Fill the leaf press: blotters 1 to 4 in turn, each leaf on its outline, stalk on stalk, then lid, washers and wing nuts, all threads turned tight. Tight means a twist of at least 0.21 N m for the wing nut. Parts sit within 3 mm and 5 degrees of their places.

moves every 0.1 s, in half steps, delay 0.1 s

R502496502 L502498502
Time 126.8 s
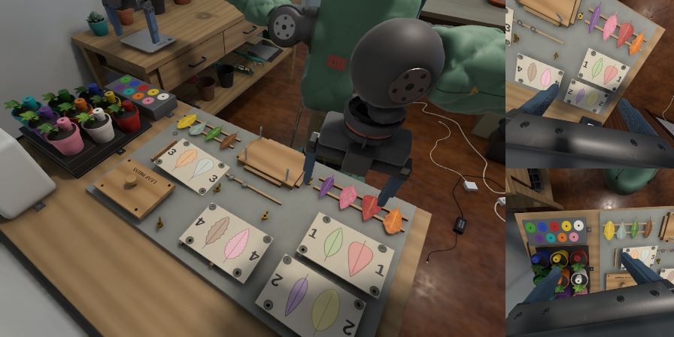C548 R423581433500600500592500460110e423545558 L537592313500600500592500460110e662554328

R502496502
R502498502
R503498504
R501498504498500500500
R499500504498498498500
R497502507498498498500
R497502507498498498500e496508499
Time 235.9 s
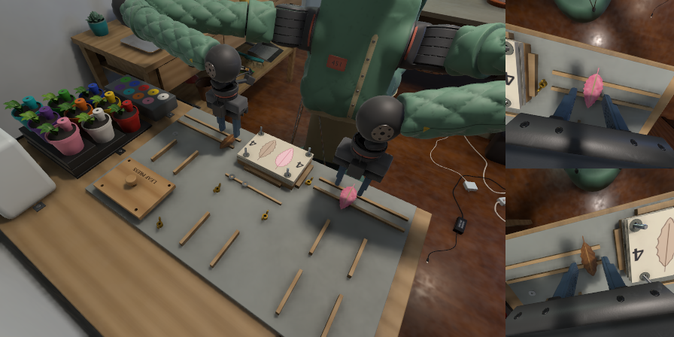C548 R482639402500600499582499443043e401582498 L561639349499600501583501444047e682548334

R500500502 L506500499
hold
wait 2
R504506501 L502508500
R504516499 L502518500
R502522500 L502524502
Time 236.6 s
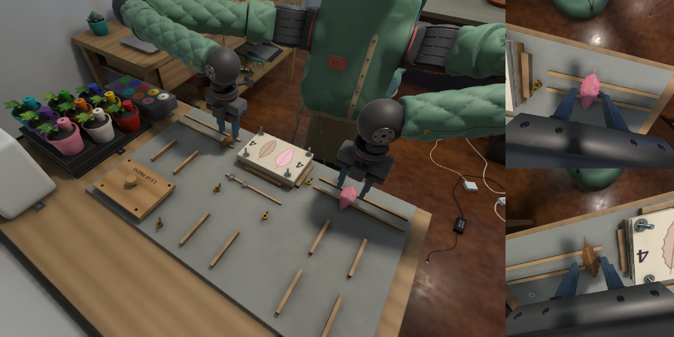C548 R482640403500600500582500443040e400583498 L562640348500600500583500444047e682549334

R502522500 L502522502e487510492
R502518502 L502518502
R502512502 L502512502
L502506502
hold
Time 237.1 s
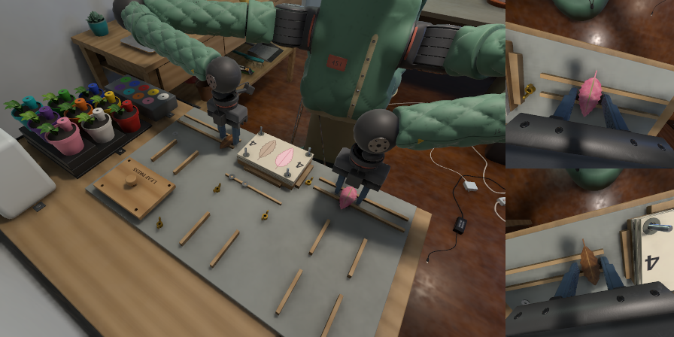C548 R482646402500600500582500443040e400585497 L562646348500600500583500444047e681551333

R502496500500500500497 L502498500500500500497
R502496500500500500496 L502496500500500500496
hold
R502498502500500500497 L502498502
L502498502500500500497
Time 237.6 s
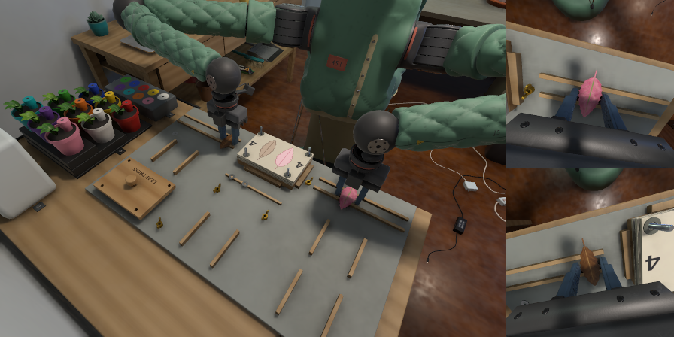C548 R482646402500600500582500443036e400585497 L562646348500600500583500444043e681551333

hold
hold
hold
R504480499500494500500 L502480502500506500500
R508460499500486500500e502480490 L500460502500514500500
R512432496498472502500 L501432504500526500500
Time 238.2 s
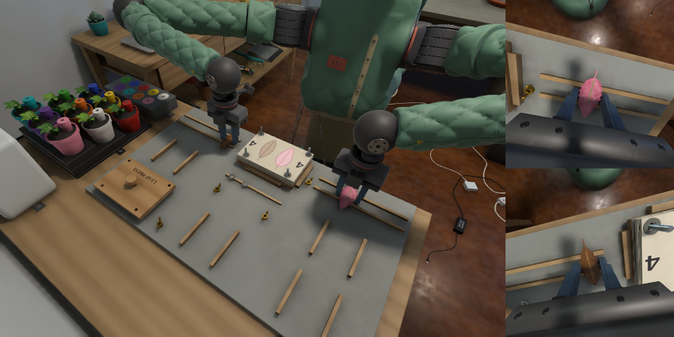C548 R482645402500600500583500444035e400585497 L562645348500600500582500443041e681551333

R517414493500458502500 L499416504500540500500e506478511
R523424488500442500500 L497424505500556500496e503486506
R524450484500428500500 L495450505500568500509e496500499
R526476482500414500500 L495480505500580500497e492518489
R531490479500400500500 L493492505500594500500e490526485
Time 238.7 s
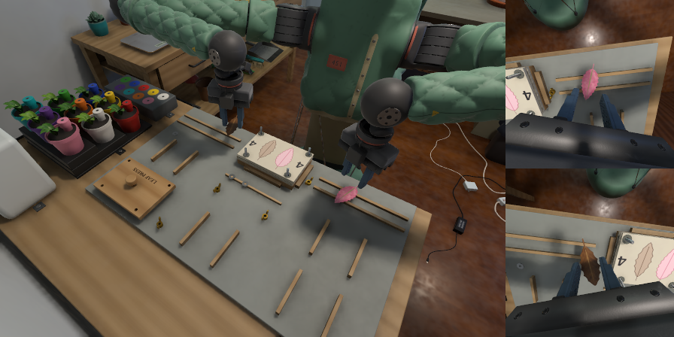C548 R486629400500600500598500483035e401578493 L561629349500600500553500415038e683546335

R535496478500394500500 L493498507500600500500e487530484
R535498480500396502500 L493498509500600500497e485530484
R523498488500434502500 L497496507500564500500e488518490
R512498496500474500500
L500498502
